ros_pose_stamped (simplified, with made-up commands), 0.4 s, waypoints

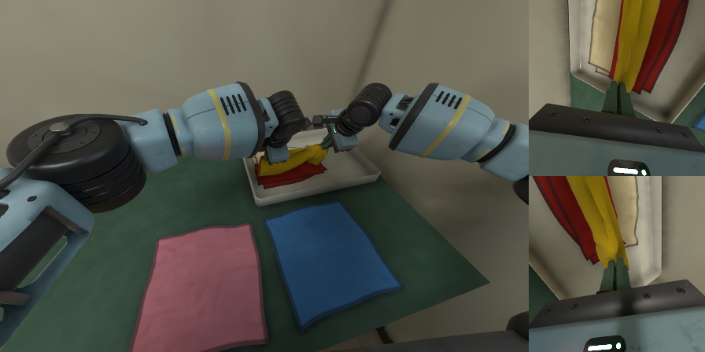R 687 -250 103, 50 10 -86, 85 14 51, 2. L 651 -58 102, 49 9 -87, -86 -15 -49, 3. Base. Head -5 45. Camera 215 -7 452, 70 -6 -71, -9 -100 0
right_pose: {position: {x: 0.6870, y: -0.2501, z: 0.1033}, orientation: {x: 0.624, y: 0.735, z: 0.208, w: 0.165}}
right_gripper: {position: 0.0024}
left_pose: {position: {x: 0.6515, y: -0.0581, z: 0.1016}, orientation: {x: -0.742, y: 0.620, z: -0.163, w: 0.197}}
left_gripper: {position: 0.0033}
base: {forward: 0.0000, left: 0.0000, turn_left: 0.000}
head: {pan: -0.089, tilt: 0.785}

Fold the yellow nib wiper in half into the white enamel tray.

right_pose: {position: {x: 0.6784, y: -0.2518, z: 0.0950}, orientation: {x: 0.624, y: 0.736, z: 0.205, w: 0.164}}
right_gripper: {position: 0.0003}
left_pose: {position: {x: 0.6429, y: -0.0590, z: 0.0931}, orientation: {x: -0.742, y: 0.621, z: -0.160, w: 0.194}}
left_gripper: {position: 0.0007}
base: {forward: -0.0001, left: 0.0002, turn_left: 0.000}
